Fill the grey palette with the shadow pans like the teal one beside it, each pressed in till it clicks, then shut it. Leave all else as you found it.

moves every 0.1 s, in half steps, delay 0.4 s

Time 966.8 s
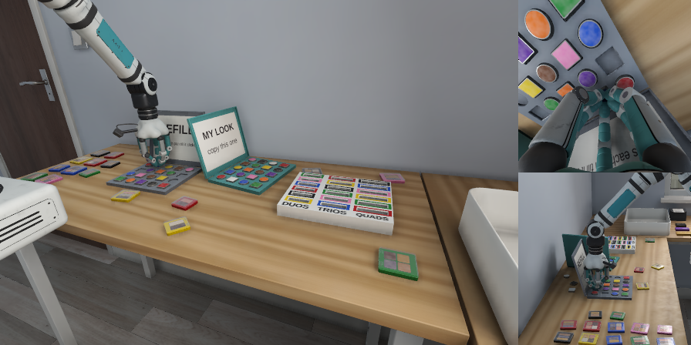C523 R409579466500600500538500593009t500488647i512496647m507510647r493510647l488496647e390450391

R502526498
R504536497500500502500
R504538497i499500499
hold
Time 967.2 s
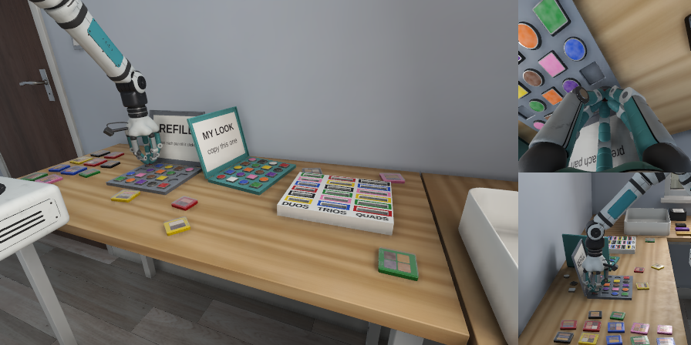C523 R399578470501600502527497596009t500488647i512496647m508510647r492510647l488496647e386450392

Rt500499501
Rm498498499
R501532496t500497501i501499499m499500498r498501500l497499500
R501510496t500492501i504498499m502503498r496505500l493497500
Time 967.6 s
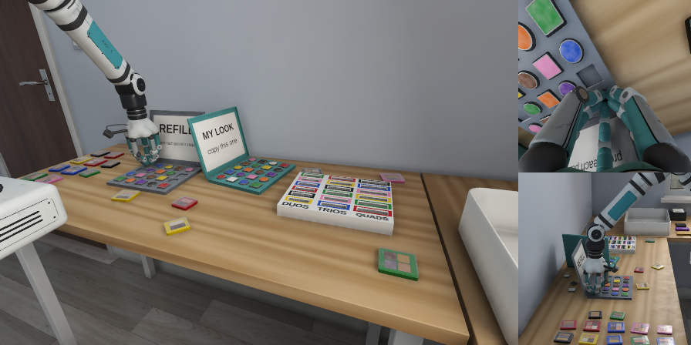C523 R399579470501600503526497596009t500489646i513496647m508511647r493510646l489497646e386451393

R503486495t500487501i507497500m504507498r493508500l488496501
R506464497t500482501i510496500m507510499r490512500l484494501
R507444497t500486500i511497500m507510501r492511500
R512418498t500491500i511496500m507509501r492511500l491497500
R516392499t500493500i512496500m507509501r494509501l492497500
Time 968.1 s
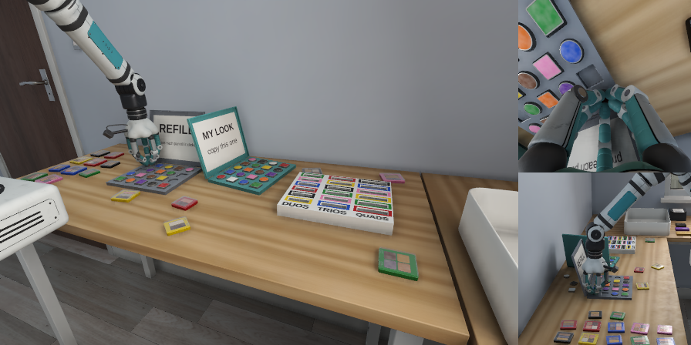C523 R400579470501600502526498596017t500482646i516495646m509513645r490514646l484495646e386450392

R518378500t500492501i512496501m507509501r494508501l491497501
R523376504498502500500t500492500i510497500m506508500r495507500l491497500
R533380514498504500500r497505500
R543390524498506500500m502503500
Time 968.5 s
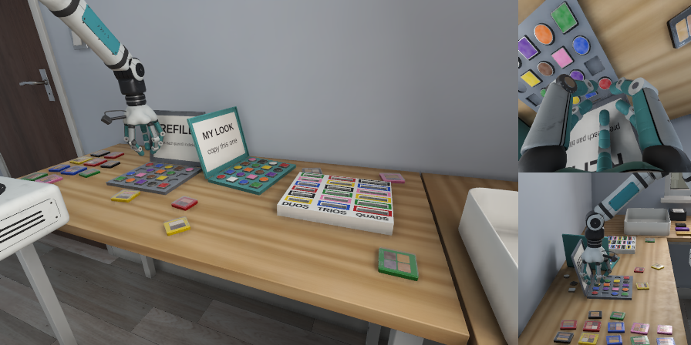C523 R402562470501600503526497596048t500467646i529490646m518525646r481526646l470490646e385445384

R557422540498510500500
R567456550498514500500
R560484545498512500500
R545494530500510500500
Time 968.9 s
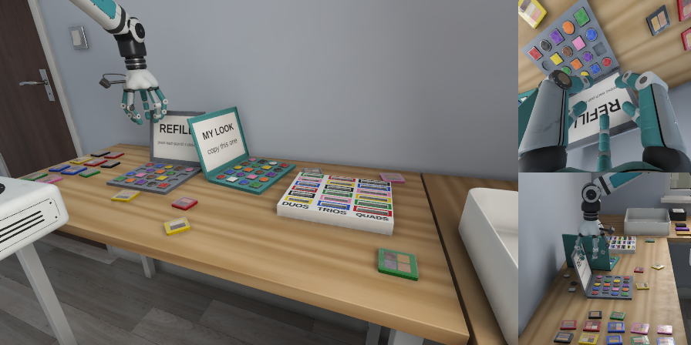C523 R408536473500600502529498596064t500460646i538488646m523532646r476533646l462487646e386442378

R523496514
hold
R502500498500500500500
hold
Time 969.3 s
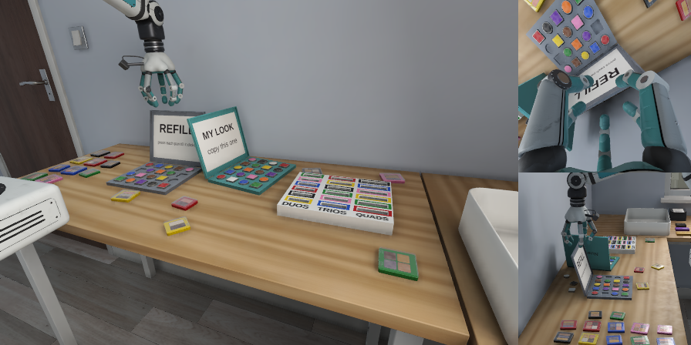C523 R420531483500600500537500593065t500460646i538487646m524533646r476533646l462487646e391447387

hold
hold
hold
hold
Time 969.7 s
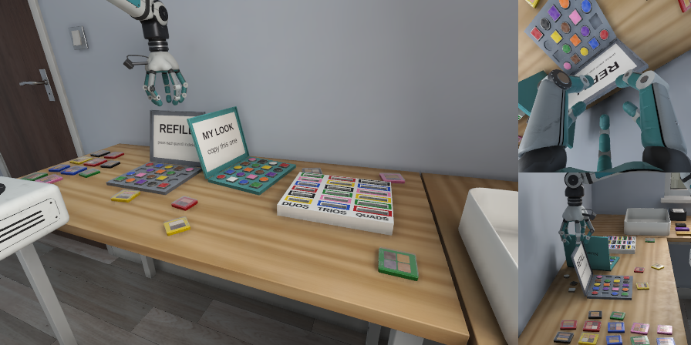C523 R421531483500600500538500593065t500460646i538487646m524533646r476533646l462487646e391448387

hold
R499512494
R498526490
R498538488
R495540485
R490530471
R483512456
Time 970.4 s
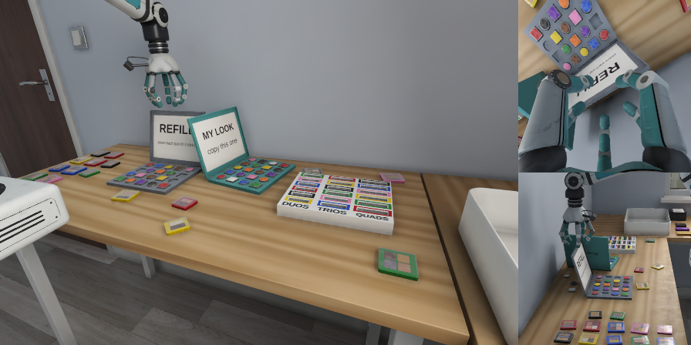C523 R421534483500600500538500593065t500460646i538487646m524533646r476533646l462487646e391448387

R479496447
R478490441
R478490441
R478492441
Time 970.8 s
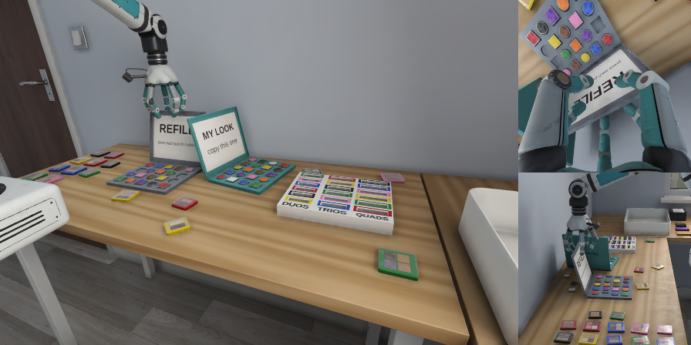C523 R419540477500600501538499593065t500460646i538487646m524533646r476533646l462487646e390445384

R482496450
R487498464
R494500481
R499498494
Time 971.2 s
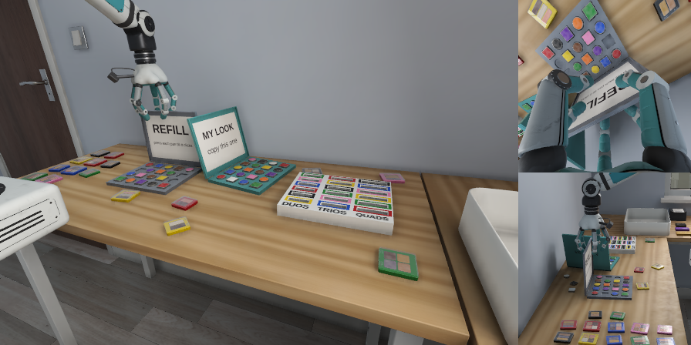C523 R414538465500600501538499593065t500460646i538487646m524533647r476534646l462487646e386440373

R506498509
R509496517
R506476511
R502454502
